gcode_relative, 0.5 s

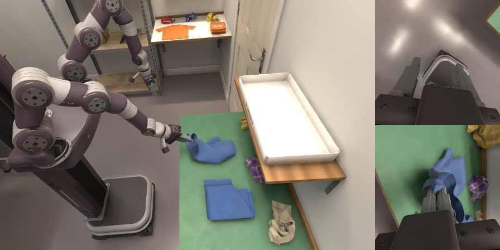R 537 5 854, 73 14 -66, 67 -3 74, 7. L 353 349 915, 10 5 -99, 40 -92 0, 59. Base. Camera 556 -645 1653, -1 68 -73, 100 -6 -7

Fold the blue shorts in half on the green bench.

T1 G91 G1 X-25.0 Y17.0 Z-47.1 A0.1 B-2.6 C0.3 S4.3
